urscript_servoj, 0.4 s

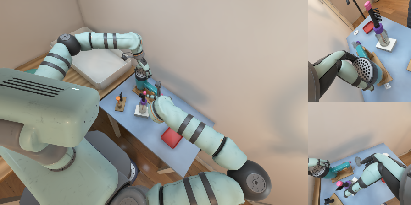R joints 110 65 -80 134 -132 82 -40, 440 -42 291, 20 73 -65, 69 -57 -43, 60, tips 13 -10 103, 13 87 104, 5 37 63. L joints 89 56 -73 79 133 -81 -16, 565 154 186, -4 18 -98, -19 97 18, 74, tips 13 4 105, 18 -83 106, 3 -82 105. Torso joints 231. Base. Camera 128 -181 835, 45 21 -87, 61 -78 13
servoj([1.9229, 1.1384, -1.3890, 2.3318, -2.3048, 1.4295, -0.6935]) # right
rq_move(66) # right
set_thumb([0.013, -0.010, 0.103]) # right
set_index([0.013, 0.087, 0.104]) # right
set_middle([0.005, 0.037, 0.063]) # right
servoj([1.5620, 0.9719, -1.2659, 1.3873, 2.3294, -1.4084, -0.2866]) # left
rq_move(22) # left
set_thumb([0.013, 0.004, 0.105]) # left
set_index([0.018, -0.083, 0.106]) # left
set_middle([0.003, -0.082, 0.105]) # left
set_torso([0.231])
set_base([0.000, 0.000, 0.0000])

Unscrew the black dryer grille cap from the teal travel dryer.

servoj([1.9252, 1.1385, -1.3879, 2.3287, -2.3014, 1.4300, -0.6969]) # right
rq_move(65) # right
set_index([0.012, 0.089, 0.104]) # right
servoj([1.7377, 1.0673, -1.5333, 1.6461, 1.8728, -1.1383, 0.7976]) # left
rq_move(73) # left
set_thumb([0.014, -0.029, 0.104]) # left
set_index([0.017, -0.065, 0.108]) # left
set_middle([0.003, -0.069, 0.105]) # left
set_torso([0.230])
